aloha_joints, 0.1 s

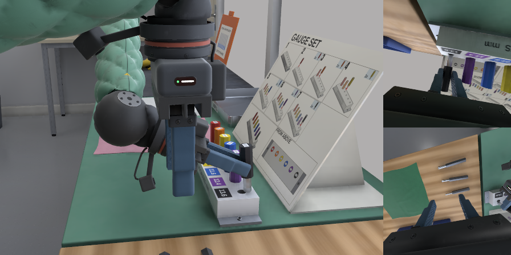R joints 119 74 -105 93 -82 101 -164, 717 -635 182, 0 0 -100, -5 100 0, 55. L joints 107 -14 -113 80 41 -74 108, 834 -407 86, 92 -7 -39, 8 100 0, 20. Torso joints 463. Base. Camera 691 -1043 362, 9 95 -31, 100 -10 0
[1.873, -0.245, -1.970, 1.394, 0.719, -1.289, 1.886, 0.18, 2.074, 1.294, -1.840, 1.630, -1.428, 1.771, -2.858, 0.50, 0.463, 0.000, 0.000, 0.000]

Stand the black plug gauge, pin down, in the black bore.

[1.870, -0.249, -1.967, 1.393, 0.721, -1.288, 1.887, 0.00, 2.075, 1.294, -1.840, 1.630, -1.428, 1.771, -2.858, 0.50, 0.463, 0.000, 0.000, 0.000]
